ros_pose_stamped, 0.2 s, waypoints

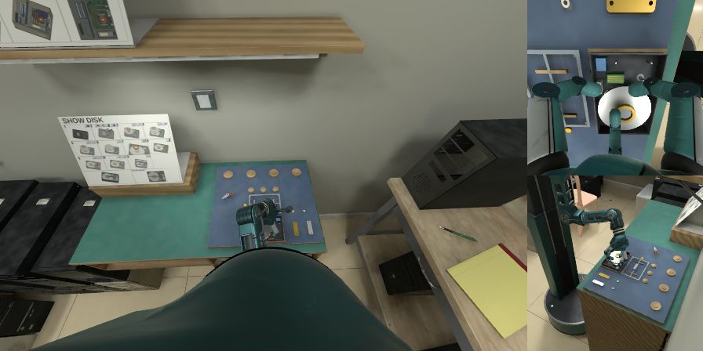R 408 26 906, 3 -14 -99, -94 34 -8, 43, tips 0 -30 136, 26 15 136, -25 15 134. Base. Head 7 54. Camera 104 10 1673, 58 7 -81, 12 -99 0
pose: {position: {x: 0.4084, y: 0.0255, z: 0.9056}, orientation: {x: 0.570, y: -0.819, z: 0.069, w: 0.027}}
gripper: {position: 0.0429}
thumb: {thumb_x: 0.0000, thumb_y: -0.0302, thumb_z: 0.1362}
index: {index_x: 0.0257, index_y: 0.0149, index_z: 0.1361}
middle: {middle_x: -0.0254, middle_y: 0.0147, middle_z: 0.1344}
base: {forward: 0.0000, left: 0.0000, turn_left: 0.000}
head: {pan: 0.122, tilt: 0.943}

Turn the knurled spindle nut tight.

pose: {position: {x: 0.3886, y: 0.0138, z: 0.9011}, orientation: {x: 0.571, y: -0.817, z: 0.073, w: 0.033}}
gripper: {position: 0.0434}
index: {index_x: 0.0259, index_y: 0.0147, index_z: 0.1360}
middle: {middle_x: -0.0265, middle_y: 0.0153, middle_z: 0.1384}
base: {forward: -0.0001, left: 0.0000, turn_left: 0.000}
